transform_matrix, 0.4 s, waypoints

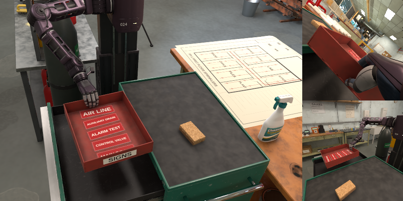R 518 -276 1025, 37 13 -92, 89 25 39, 0, tips 14 30 104, 18 43 104, 3 39 104, -10 38 102, -22 40 91. Camera 1517 -443 1876, -71 31 -63, 34 94 8
matrix: -0.280 0.886 0.368 0.518 0.960 0.249 0.131 -0.276 0.024 0.390 -0.920 1.025; gripper: 0.000; thumb: 0.014 0.030 0.104; index: 0.018 0.043 0.104; middle: 0.003 0.039 0.104; ring: -0.010 0.038 0.102; little: -0.022 0.040 0.091

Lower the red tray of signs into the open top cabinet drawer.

matrix: -0.210 0.891 0.403 0.517 0.978 0.186 0.099 -0.288 0.013 0.415 -0.910 0.934; thumb: 0.016 0.069 0.078; index: 0.016 0.029 0.097; middle: 0.004 0.031 0.098; ring: -0.009 0.035 0.100; little: -0.022 0.039 0.091
